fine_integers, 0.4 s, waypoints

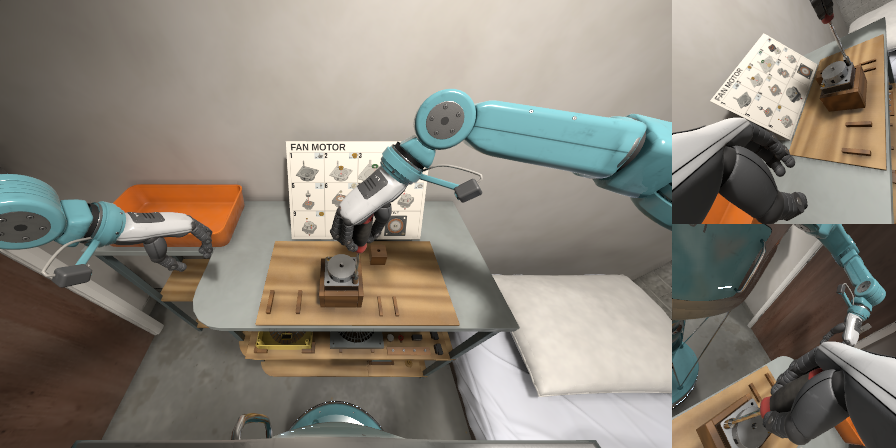R 399 -44 257, 5 -1 -100, -32 95 -3, 18, tips 16 29 124, 23 62 125, 7 62 124. L 398 287 202, -1 -1 -100, -76 65 0, 31, tips 15 -24 124, 24 -70 125, 6 -70 125. Base. Head 0 47. Camera 143 0 576, 68 0 -73, 0 -100 0
39909,-4440,25677,-5015,30564,-305,1773,1561,2904,12390,2346,6164,12534,650,6189,12361,39803,28655,20180,13194,-28405,43,3105,1528,-2362,12412,2412,-6957,12529,595,-6976,12523,0,0,0,-3,8228

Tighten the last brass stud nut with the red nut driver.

39889,-4615,25336,8122,30036,-483,153,1739,4337,11982,2210,5474,12334,609,5629,12159,39797,28643,20208,13196,-28402,35,3066,1455,-2352,12413,2409,-6963,12527,593,-6982,12519,77,1,0,19,8241
